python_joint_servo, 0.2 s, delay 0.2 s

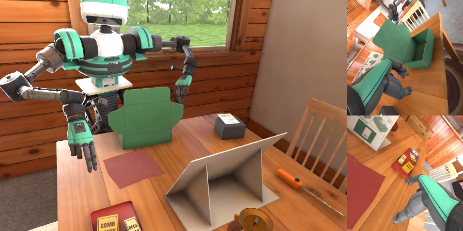R joints 50 60 -42 98 44 -67 41, 589 -348 104, 1 -1 -100, 98 -19 1, 96, tips 15 -12 123, 24 105 124, 6 106 125, -10 40 67, -21 39 60. L joints 59 86 -61 124 107 -40 -48, 438 211 144, 22 -11 -97, -33 93 -18, 31, tips 15 -24 125, 23 -70 125, 7 -70 125, -10 -40 66, -21 -39 60. Torso joints 222. Base. Camera 1284 -562 607, -68 59 -44, 64 77 4
right.servo_j([0.869, 1.047, -0.728, 1.707, 0.773, -1.170, 0.718])
right.gripper.move(0.096)
right.move_thumb(0.015, -0.012, 0.123)
right.move_index(0.024, 0.105, 0.124)
right.move_middle(0.006, 0.106, 0.125)
right.move_ring(-0.010, 0.040, 0.067)
right.move_little(-0.021, 0.039, 0.060)
left.servo_j([1.028, 1.493, -1.064, 2.158, 1.876, -0.691, -0.843])
left.gripper.move(0.031)
left.move_thumb(0.015, -0.024, 0.125)
left.move_index(0.023, -0.070, 0.125)
left.move_middle(0.007, -0.070, 0.125)
left.move_ring(-0.010, -0.040, 0.066)
left.move_little(-0.021, -0.039, 0.060)
torso.move(0.222)
base.move(0.000, 0.000, 0.000)

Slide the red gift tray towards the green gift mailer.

right.servo_j([1.065, 0.702, -0.791, 1.191, 0.648, -1.093, 0.591])
right.move_index(0.024, 0.105, 0.125)
left.servo_j([1.028, 1.492, -1.064, 2.155, 1.877, -0.692, -0.845])
left.move_middle(0.006, -0.070, 0.125)
